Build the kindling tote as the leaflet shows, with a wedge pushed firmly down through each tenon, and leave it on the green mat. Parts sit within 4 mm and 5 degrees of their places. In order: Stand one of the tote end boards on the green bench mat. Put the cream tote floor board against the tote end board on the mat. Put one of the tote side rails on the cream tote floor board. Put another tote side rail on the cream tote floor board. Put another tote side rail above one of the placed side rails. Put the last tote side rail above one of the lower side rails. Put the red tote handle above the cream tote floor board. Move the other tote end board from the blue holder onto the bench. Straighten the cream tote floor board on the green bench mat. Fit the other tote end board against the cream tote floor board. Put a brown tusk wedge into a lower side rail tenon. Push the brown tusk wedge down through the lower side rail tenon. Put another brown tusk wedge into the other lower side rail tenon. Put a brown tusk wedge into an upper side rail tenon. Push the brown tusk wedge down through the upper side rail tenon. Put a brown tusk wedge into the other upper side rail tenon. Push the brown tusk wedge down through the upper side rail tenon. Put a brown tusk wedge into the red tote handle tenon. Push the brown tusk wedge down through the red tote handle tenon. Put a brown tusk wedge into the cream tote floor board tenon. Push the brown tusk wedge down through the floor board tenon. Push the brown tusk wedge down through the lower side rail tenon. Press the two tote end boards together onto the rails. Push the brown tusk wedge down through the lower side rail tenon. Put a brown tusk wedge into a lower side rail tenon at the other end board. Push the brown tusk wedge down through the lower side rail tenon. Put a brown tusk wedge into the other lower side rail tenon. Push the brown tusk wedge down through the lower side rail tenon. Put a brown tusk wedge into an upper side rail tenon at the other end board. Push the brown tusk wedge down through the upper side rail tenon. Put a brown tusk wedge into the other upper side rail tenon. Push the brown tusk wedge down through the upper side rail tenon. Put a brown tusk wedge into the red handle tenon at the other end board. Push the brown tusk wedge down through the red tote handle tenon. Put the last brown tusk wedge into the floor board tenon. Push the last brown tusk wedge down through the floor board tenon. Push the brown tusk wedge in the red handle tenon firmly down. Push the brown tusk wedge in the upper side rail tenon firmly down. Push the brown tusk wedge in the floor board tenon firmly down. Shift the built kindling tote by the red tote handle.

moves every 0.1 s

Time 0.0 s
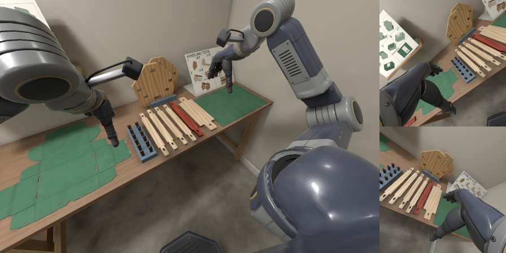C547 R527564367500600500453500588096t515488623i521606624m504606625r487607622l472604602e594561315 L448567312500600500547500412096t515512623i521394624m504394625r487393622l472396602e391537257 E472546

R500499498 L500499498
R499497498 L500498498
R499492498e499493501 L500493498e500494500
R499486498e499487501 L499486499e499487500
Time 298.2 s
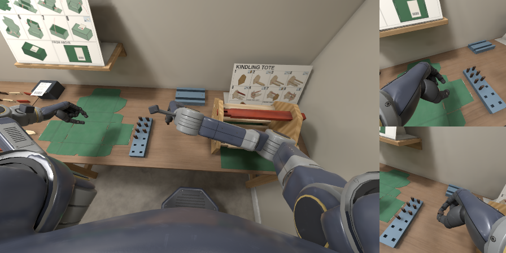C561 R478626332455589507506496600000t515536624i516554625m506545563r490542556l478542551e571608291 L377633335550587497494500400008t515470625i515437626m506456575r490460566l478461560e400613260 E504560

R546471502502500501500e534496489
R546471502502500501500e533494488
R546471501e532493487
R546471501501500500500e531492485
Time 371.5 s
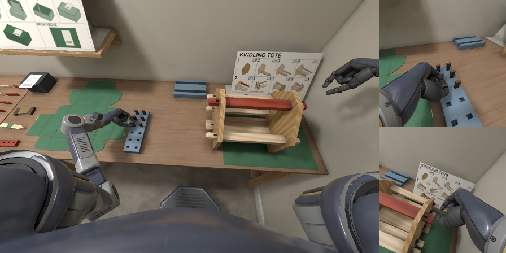C561 R616584333466594503507500600007t515531625i515562625m506544574r490540566l479539559e619589251 L423653342560580497495500400002t515465624i516440625m507456574r490459566l479461559e427628252 E504560

Lt500496500i500504500
Lt499496500i500504500
Lt500496500i501504500
Lt500498499i500502499
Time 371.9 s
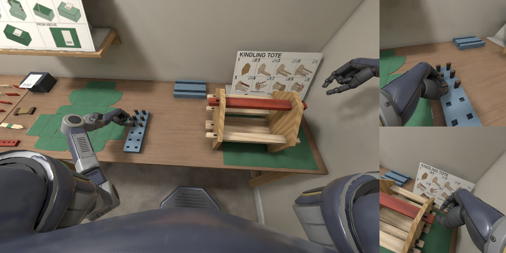C561 R616584333466594503507500600007t515531625i515562625m506544574r490540566l479539559e619589251 L423653342560580497495500400000t515463625i516442626m507456574r490459566l479461559e427628252 E504560

Lt501494498i501506498m500500498r500500499l500500499
Lt501490496i501510496m500500497r500500497l500500497
Lt501489496i502510496m500500497
L499498499i502510496m500500497r500500497
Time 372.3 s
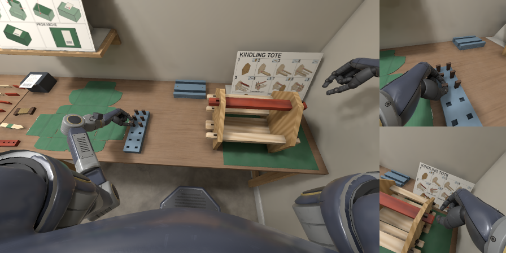C561 R616584333466594502507500600007t515531625i515562625m506544574r490540566l479539559e619589251 L423653342560580497495500400000t515462624i516443625m507456571r490460563l479461557e427628252 E504560

L499496499m500500497r500500497l501499498
L499491499m500500497l501499498
L500485499m500500497r500500497l501499498
L500479499m500500497l500500498
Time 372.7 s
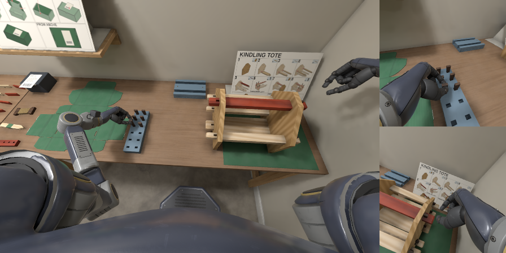C561 R616584333466594503507500600007t515531625i515562625m506544574r490540566l479539559e619589251 L423648342560580497495500400000t515461624i516443625m507456568r490459560l479460554e426628252 E504560

L500475499m500500497r500499497l500500498
L500478499
L499484499i501510497m500500497l500499498
L499491499r499499498
